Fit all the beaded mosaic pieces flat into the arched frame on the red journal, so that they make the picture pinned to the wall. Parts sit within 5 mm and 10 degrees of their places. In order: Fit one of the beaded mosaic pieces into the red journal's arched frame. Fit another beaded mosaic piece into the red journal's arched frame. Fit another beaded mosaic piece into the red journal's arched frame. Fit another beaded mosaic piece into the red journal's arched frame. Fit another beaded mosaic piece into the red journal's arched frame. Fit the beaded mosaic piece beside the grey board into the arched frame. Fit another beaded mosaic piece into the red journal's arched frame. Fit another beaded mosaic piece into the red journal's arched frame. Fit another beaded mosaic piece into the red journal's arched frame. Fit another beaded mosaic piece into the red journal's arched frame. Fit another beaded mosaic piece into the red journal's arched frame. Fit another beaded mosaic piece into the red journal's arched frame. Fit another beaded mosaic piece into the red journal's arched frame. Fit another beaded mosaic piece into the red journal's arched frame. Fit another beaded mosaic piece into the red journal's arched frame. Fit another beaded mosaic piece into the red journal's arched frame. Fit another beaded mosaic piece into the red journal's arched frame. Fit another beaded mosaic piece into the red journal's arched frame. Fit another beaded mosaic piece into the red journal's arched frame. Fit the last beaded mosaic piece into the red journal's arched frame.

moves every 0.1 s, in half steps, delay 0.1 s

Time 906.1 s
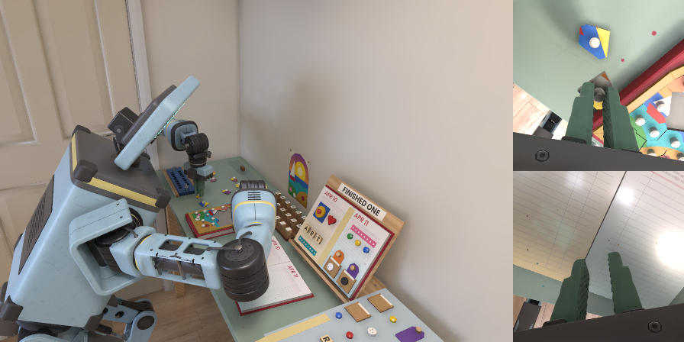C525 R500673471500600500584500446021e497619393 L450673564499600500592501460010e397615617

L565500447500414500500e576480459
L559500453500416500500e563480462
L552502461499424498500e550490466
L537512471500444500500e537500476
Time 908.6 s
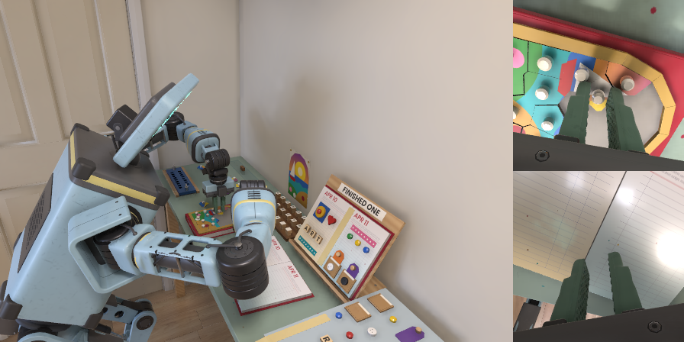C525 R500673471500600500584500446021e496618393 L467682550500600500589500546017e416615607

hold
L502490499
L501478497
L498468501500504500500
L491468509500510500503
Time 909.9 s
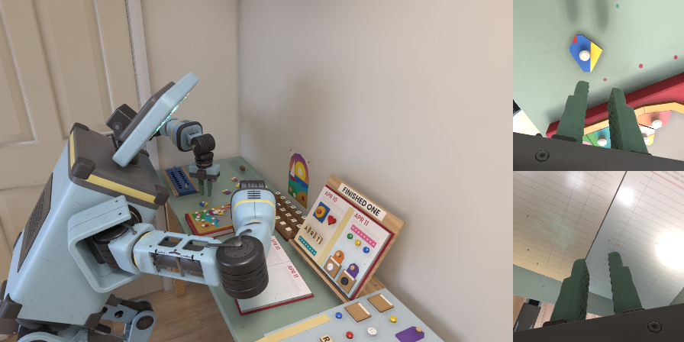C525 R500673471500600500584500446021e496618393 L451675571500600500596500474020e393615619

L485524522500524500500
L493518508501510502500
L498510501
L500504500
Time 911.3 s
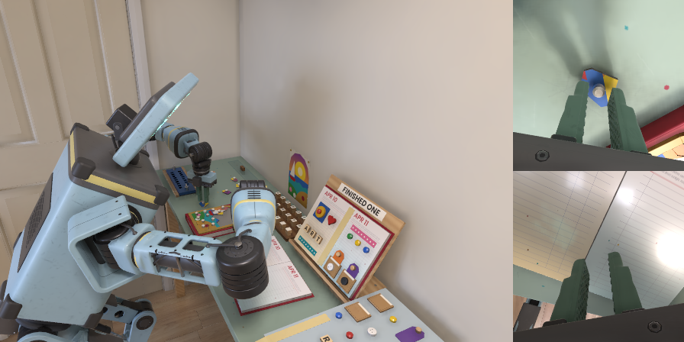C525 R500673471500600500584500446021e496618393 L448686576500600500591499458020e386622622

L500504500
hold
L500500500500500500487
hold
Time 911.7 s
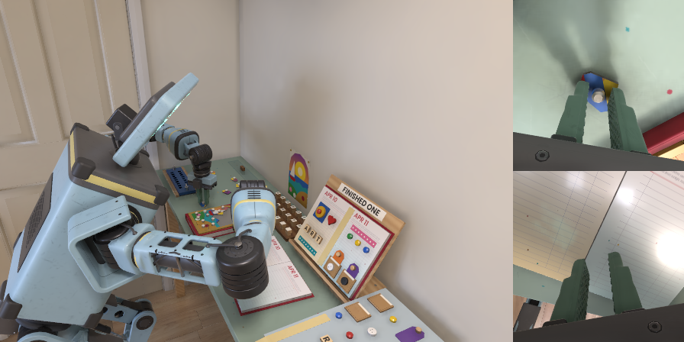C525 R500673471500600500584500446021e496618393 L448688576500600500591499458020e387622622

hold
hold
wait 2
L500490500
L500478500
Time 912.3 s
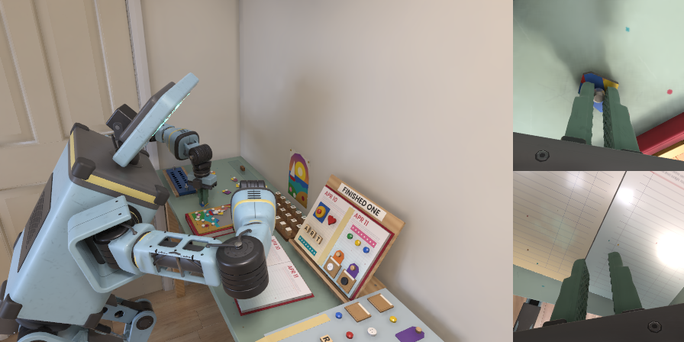C525 R500673471500600500584500446021e496618393 L448687576500600500591499458011e386622622

L501460497500498500500
L504446491500496500500e503472496
L513446477500492500500e523464488
L522454461501484502500
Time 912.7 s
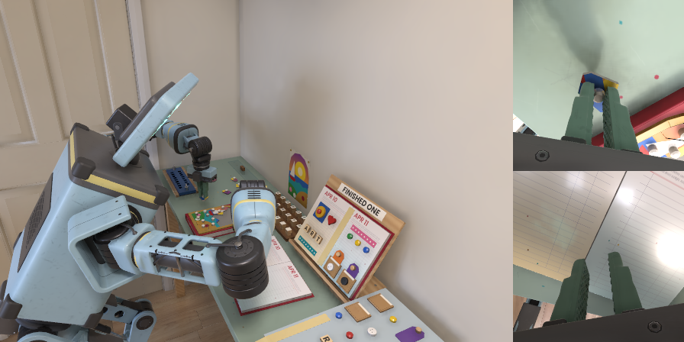C525 R500673471500600500584500446021e496618393 L449678574501600500592499461011e386619622

L535472443500476500500
L544488429500472500500
L549498417500470500500
L551500414499470498500e588486448
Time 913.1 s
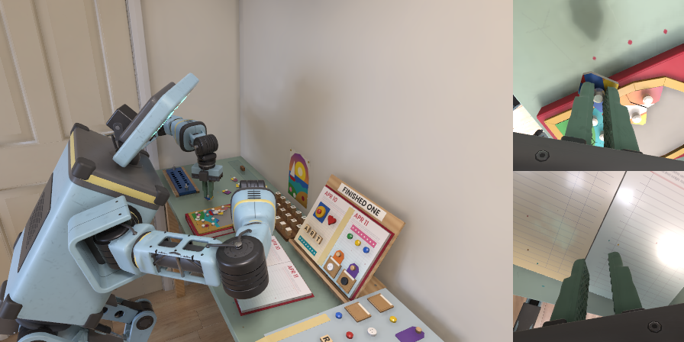C525 R500673471500600500584500446021e496618393 L457673561500600500598500478011e399613616

L546502421497472499500e576486448
L539502434498474501500
L528510451500480500500
L519518467499486498500
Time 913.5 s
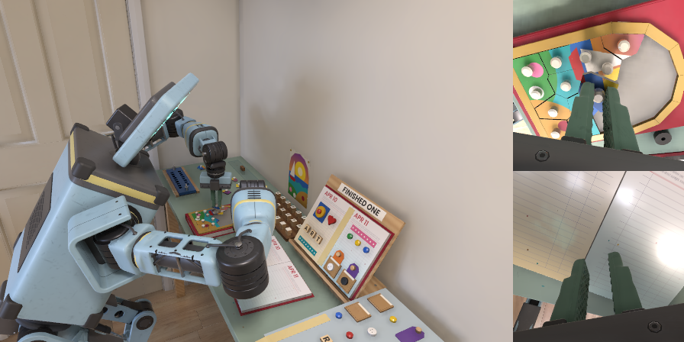C525 R500673471500600500584500446021e496618393 L467673544500600500600500499011e417611605

L510522485
L503518496
L500510500
L500504500
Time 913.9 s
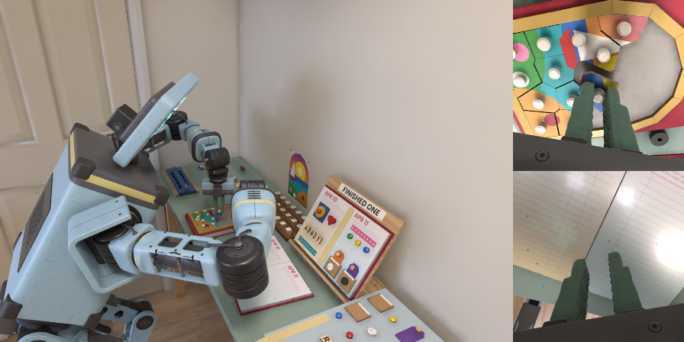C525 R500673471500600500584500446021e496618393 L469678541500600499600500503011e421613602

hold
hold
L498508501
L498514501
L500512500501498502500
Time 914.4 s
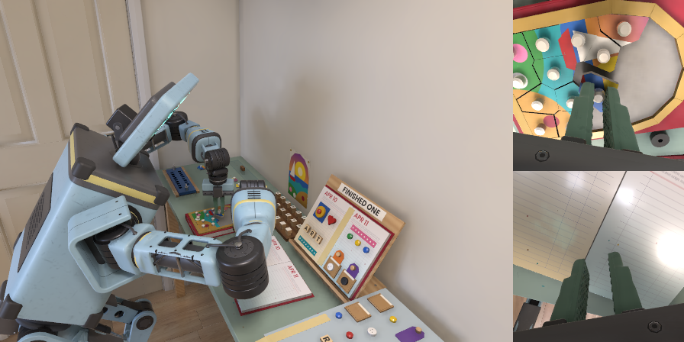C525 R500673471500600500584500446021e496618393 L468679541500600499600500503011e421614602

L500508500
L500508500
L498510501
L491510505
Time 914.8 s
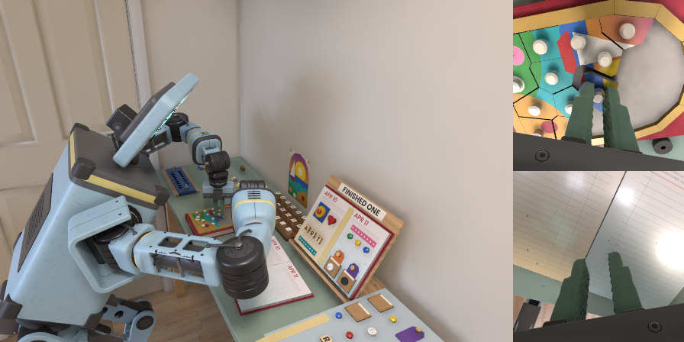C525 R500673471500600500584500446021e496618393 L468681541500600500600500504011e422614602

L486506508
L489502506
hold
hold
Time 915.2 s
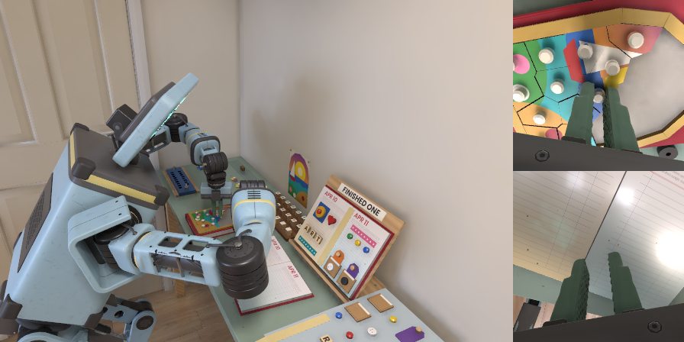C525 R500673471500600500584500446021e496618393 L466682542500600500600500504011e420615603

L500502500500500500510
L498502501500500500507
hold
hold
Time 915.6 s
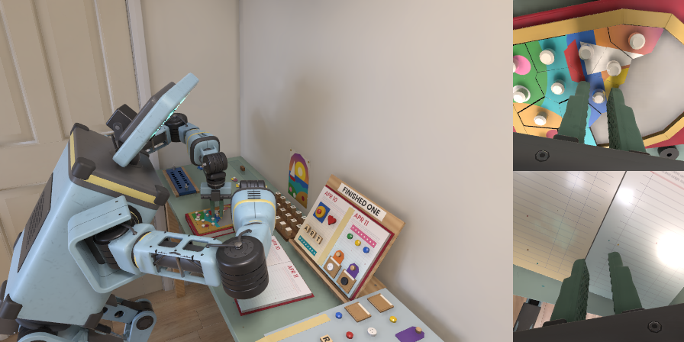C525 R500673471500600500584500446021e496618393 L466682542500600500600500504018e420615604

L502498499
L502490499
L500480500
L498470505e490478503
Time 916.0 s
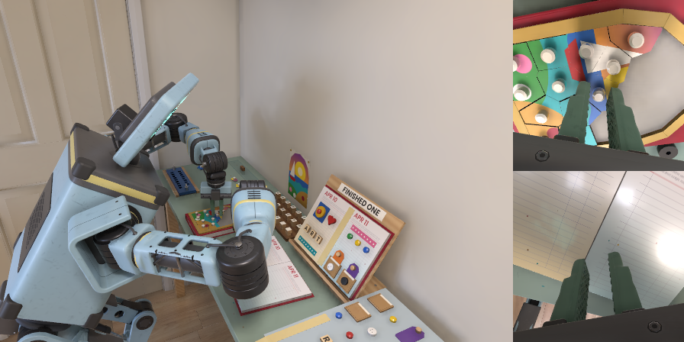C525 R500673471500600500584500446021e496618393 L466681542500600500600500504018e420615604

L496466514502502499503
L491476534502504499500
L486490558500504500500
L476498586500506500500
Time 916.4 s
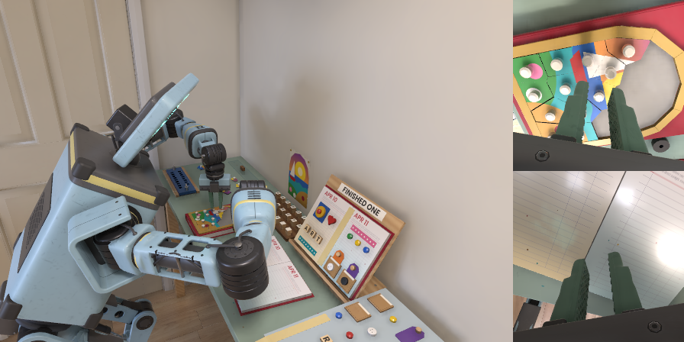C525 R500673471500600500584501446021e496618393 L465675548501600500600499502021e416611606

L469500607500508500500e415508552
L467500617500508500500
L467500624501508502500
L465500625501508502500
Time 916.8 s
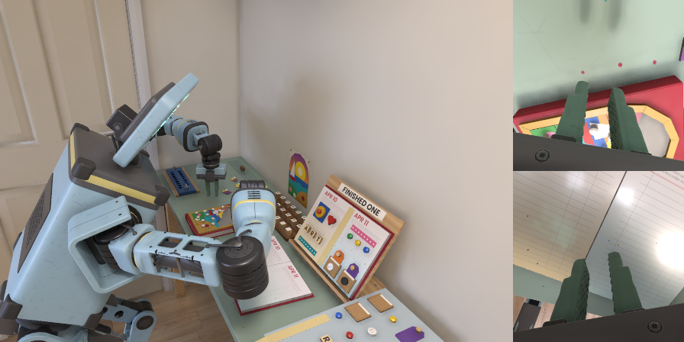C525 R500673471500600500584500446021e496618393 L458675572501600500600499496021e398614617

L465500625500508500500e408512527
L465500625500508500500
L466500627503508501500
L466500627503508501500
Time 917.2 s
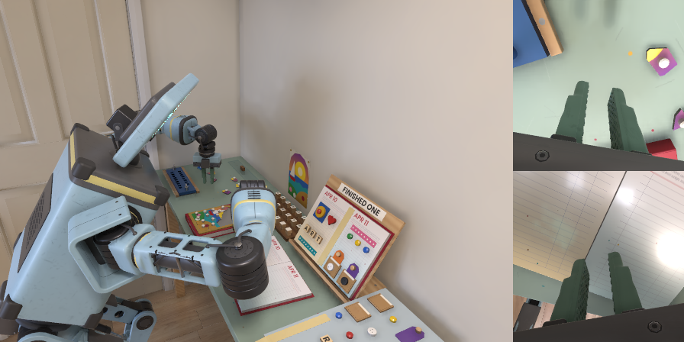C525 R500673471500600500584500446021e496618393 L450675604501600500599500490021e374619624

L466498627500508500500
L465498625500510500500e460504501
L465500625503510501500
L468498626503508501500
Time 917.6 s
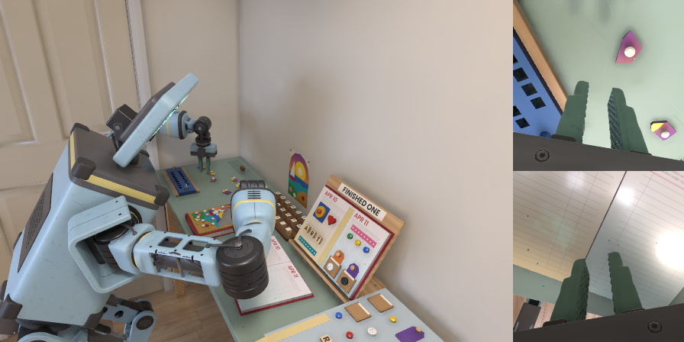C525 R500673471500600500584500446021e496618393 L442674632501600500599499483021e364621624

L468500626500508500500
L470500618500508500500
L472502608502508499500
L479512584502508499500
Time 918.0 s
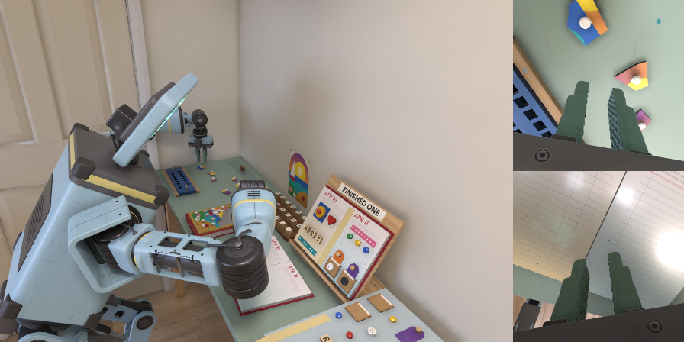C525 R500673471500600500584500446021e496618393 L435675655500600500598500478021e364622624

L486522559503506501500
L494524535
L500520516
L502512504
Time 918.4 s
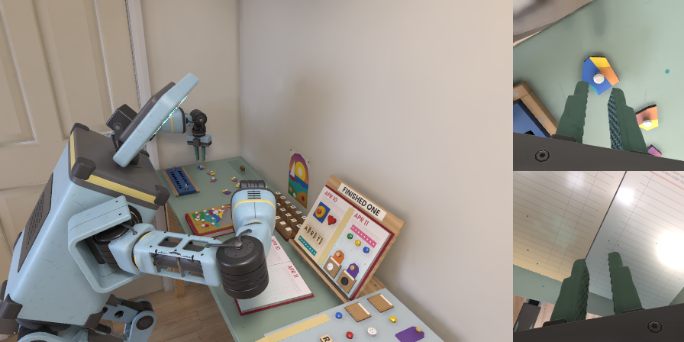C525 R500673471500600500584500446021e496618393 L432679667500600501597500475021e367624625

hold
hold
L502508499
L502518499499500498500
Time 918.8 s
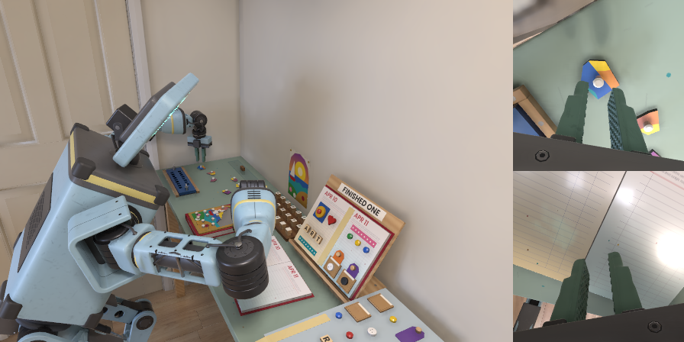C525 R500673471500600500584500446021e496618393 L433680667500600501597500475021e367624625

L500524500e501500502
L500526500
L502524499
L499524498
